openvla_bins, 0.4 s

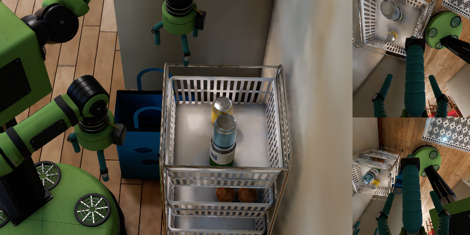R -166 88 1310, 1 56 83, -73 57 -38, 102. L 9 -179 1511, 1 56 83, -71 59 -40, 102. Camera 2240, -1 -56 -83

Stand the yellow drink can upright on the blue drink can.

128 128 128 128 128 128 255 168 148 182 128 108 100 255
